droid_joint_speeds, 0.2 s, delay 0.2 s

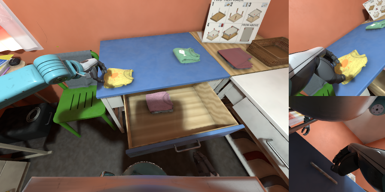R joints -48 18 -8 103 9 66 -4, 227 -221 740, 92 20 -35, 34 7 94, 7, tips 16 35 123, 22 58 124, 7 56 125. L joints 68 59 -62 121 38 -59 68, 566 205 882, 19 -27 -94, -98 0 -20, 42, tips 15 -18 124, 21 -75 125, 4 -76 125. Torso joints 211. Base. Head 0 55. Camera 182 0 1253, 57 0 -82, 0 -100 0

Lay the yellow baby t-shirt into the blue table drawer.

[-0.45, 0.14, 0.20, 0.78, 0.07, -0.46, -0.04, 0.57, 0.000, 0.000, 0.000, 0.000, 0.000, 0.000, -0.004, 0.007, 0.000, 0.00, 0.00, 0.00, 0.00, 0.00, 0.00, 0.00, 0.56, 0.000, 0.000, 0.000, 0.000, 0.000, 0.000, 0.000, 0.000, 0.000, 0.000, 0.000, 0.000, 0.00, 0.00, 0.00]
